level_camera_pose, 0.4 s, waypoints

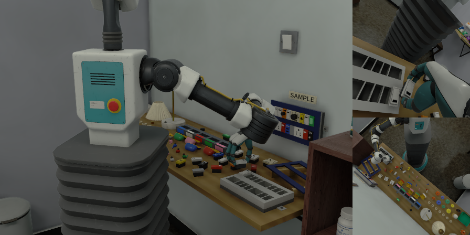R 250 587 1451, 0 100 1, -96 0 -29, 43, tips 15 16 124, 24 74 125, 6 73 125, -11 43 56, -22 42 51. Base. Camera 682, 0 27 96, 100 1 0
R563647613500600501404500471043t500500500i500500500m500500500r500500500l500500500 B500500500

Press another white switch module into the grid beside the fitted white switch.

R569650606500600500416500446029t501520497i498491499m500490497r501499500
